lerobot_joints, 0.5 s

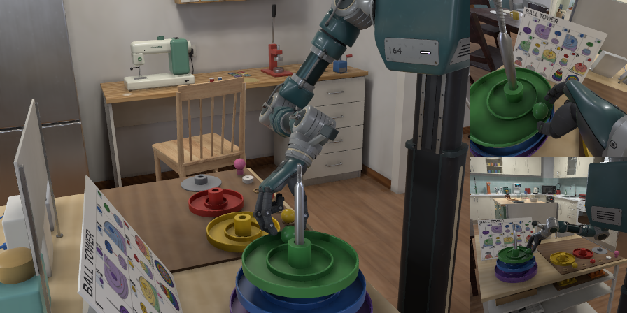R joints 25 26 -54 111 1 -76 90, 513 1 145, 17 36 -92, 92 -40 1, 48, tips 16 15 125, 24 78 126, 7 78 126, -10 41 65, -21 39 58. Torso joints 792. Base. Camera 1191 636 616, -62 -71 -33, -74 67 -5
{"j1.pos": 24.6, "j2.pos": 26.3, "j3.pos": -53.5, "j4.pos": 110.8, "j5.pos": 0.9, "j6.pos": -76.5, "j7.pos": 90.1, "grip.pos": 50, "thumb_x.pos": 16.2, "thumb_y.pos": 14.9, "thumb_z.pos": 124.6, "index_x.pos": 23.7, "index_y.pos": 78.1, "index_z.pos": 125.7, "middle_x.pos": 6.6, "middle_y.pos": 78.1, "middle_z.pos": 125.7, "ring_x.pos": -9.8, "ring_y.pos": 40.7, "ring_z.pos": 65.3, "little_x.pos": -21.2, "little_y.pos": 38.6, "little_z.pos": 58.1, "t1.pos": 792.1, "forward.pos": 0.0, "left.pos": 0.0, "turn_left.pos": 0.0}

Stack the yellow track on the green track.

{"j1.pos": 11.5, "j2.pos": 38.7, "j3.pos": -45.6, "j4.pos": 122.2, "j5.pos": -5.3, "j6.pos": -77.7, "j7.pos": 104.1, "grip.pos": 66, "thumb_x.pos": 14.9, "thumb_y.pos": 7.8, "thumb_z.pos": 124.8, "index_x.pos": 23.7, "index_y.pos": 85.6, "index_z.pos": 125.6, "middle_x.pos": 6.5, "middle_y.pos": 85.7, "middle_z.pos": 125.6, "ring_x.pos": -9.8, "ring_y.pos": 40.0, "ring_z.pos": 65.8, "little_x.pos": -20.9, "little_y.pos": 38.7, "little_z.pos": 58.3, "t1.pos": 792.5, "forward.pos": 0.1, "left.pos": 0.1, "turn_left.pos": 0.0}
